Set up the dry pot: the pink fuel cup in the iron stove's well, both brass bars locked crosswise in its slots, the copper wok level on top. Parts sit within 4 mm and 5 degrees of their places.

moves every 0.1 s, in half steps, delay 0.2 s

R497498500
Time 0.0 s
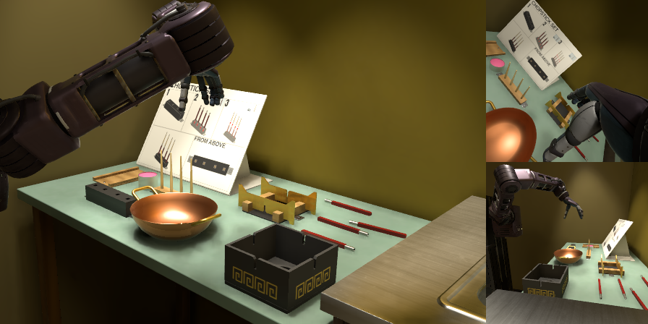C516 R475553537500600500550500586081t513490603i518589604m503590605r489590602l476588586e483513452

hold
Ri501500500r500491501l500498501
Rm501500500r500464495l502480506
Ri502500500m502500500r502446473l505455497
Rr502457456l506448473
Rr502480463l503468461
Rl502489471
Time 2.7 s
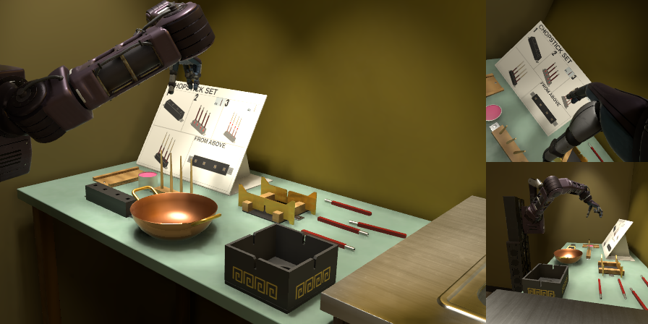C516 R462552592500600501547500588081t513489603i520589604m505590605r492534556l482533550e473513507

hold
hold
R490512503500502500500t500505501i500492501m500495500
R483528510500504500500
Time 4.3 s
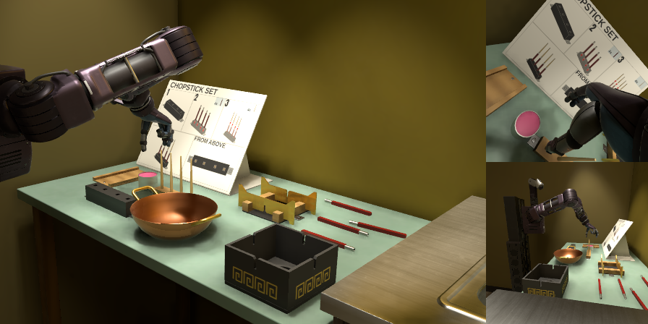C516 R440597607500600499564500577070t513498604i520580606m505580605r492534556l482533550e464526540

R485522506
R494508501500502500500
hold
hold
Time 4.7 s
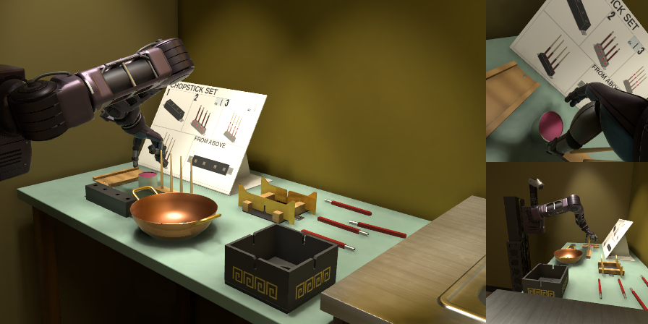C516 R435608611500600500568500574070t513498604i520580606m505580605r492534556l482533550e459532548

hold
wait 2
R494498498
hold
hold
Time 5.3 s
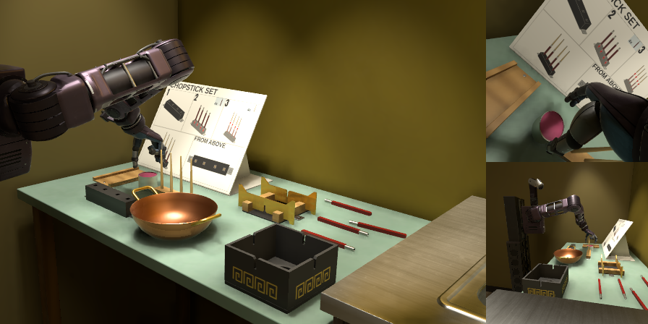C516 R435607611500600500568500573070t513498604i520580606m505580605r492534556l482533550e459532548

hold
R497506500t500506500i500496500m500495500
R497514500
R497528500500500497500t500506500i500496500m500495500
R499536502t500506500i500496500m500495500
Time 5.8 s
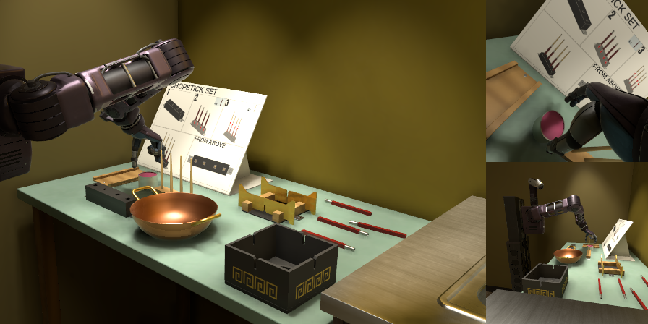C516 R434608611500600500568500573068t513499604i520580606m505579605r492534556l482533550e459532549

R499542502t500506500i500496500m500495500
R497540500t500505500i500496500m500495500
R497532498t500505500i500496500m500495500
R498524499t500500501i500496500m500499500
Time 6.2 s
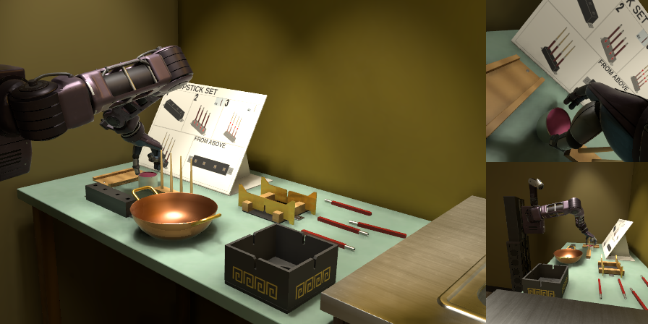C516 R434614611501600500568500573054t513507604i520574606m505573605r492534556l482533550e459537550

R498512499t500499500i500496500
R497506500i500496500
Rt500506500i500499500m500497500
Rt501519498i499494499m500491498r500500498l500500498
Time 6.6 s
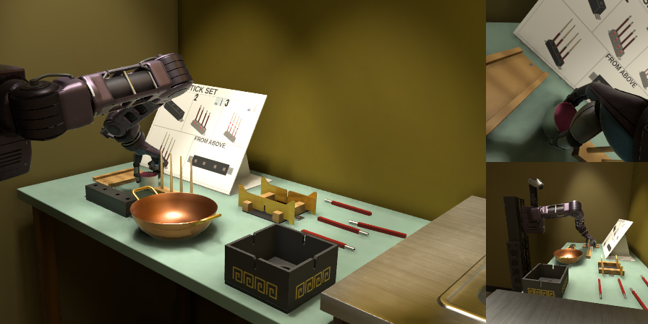C516 R434619611501600500568500573051t513507605i520570606m505571605r492534556l482533550e459540551

Rt502530494i499488498m500487497
Rt502530493i499486498m500485496r500500497
Rt502531492i499484498m500483496l500500498
Rr500500498
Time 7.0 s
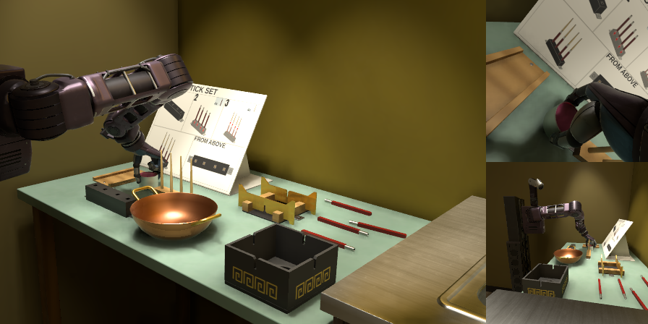C516 R434619611501600500568500573047t513510605i520569605m505570605r492534554l482533549e458540551

Rr500500498l501500498
R498490499r500500498l501501498e498488499
R498476499e502480494
R496456499r500500498l500500498e502466491
R496434499e504456485
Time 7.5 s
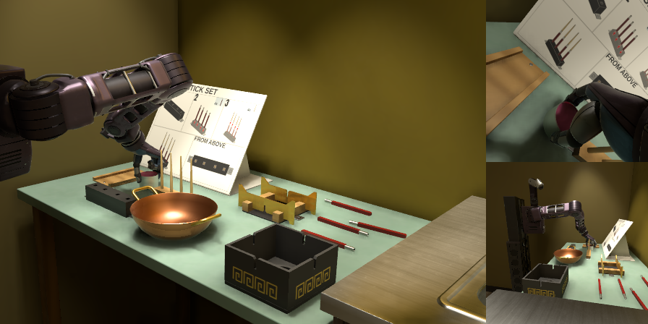C516 R434618611501600500568500573046t513510604i520569605m505570605r492534551l483534546e458540551

R497416498500498500500e502444481
R500406497r500501498l500501499
R501402496
R502400494
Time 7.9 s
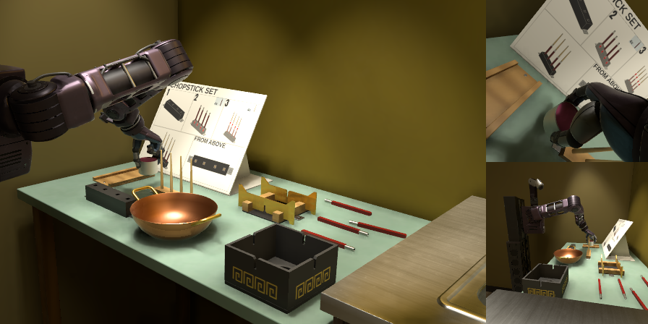C516 R434606611501600500568500574046t513510604i520569605m505570605r492533549l482534544e459532549

R503398490e502438464
R508396483e493424457
R515400471500496500500e499426444
R527412455500494500500r500501499l500501499e517446428
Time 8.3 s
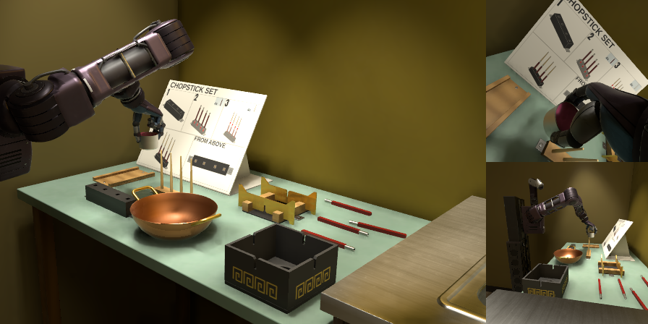C516 R435587609500600500568500574046t513510604i520569605m505570605r492534548l482535544e460521543

R543442437500494500500e538472416
R554482418498492499500
R562514409498490499500
R562528404500490500500
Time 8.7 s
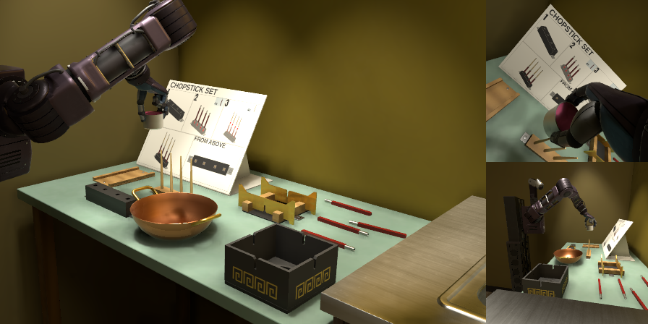C516 R442573600500600501565499576046t513510604i520569605m505570605r492535547l482536543e462510530

R562532404500490500500
R562532404498490499500
R564530403498490499500
R564530403498492499500
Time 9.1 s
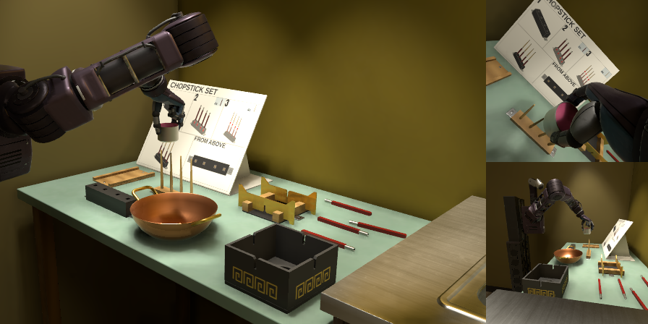C516 R454578582500600501560499580046t513510604i520569605m505570605r492535547l482536543e474517509

R561528403500492500500
R561528403500492500500e501616360
R561526403500490500500e483624367
R565524401497492500500e465622373
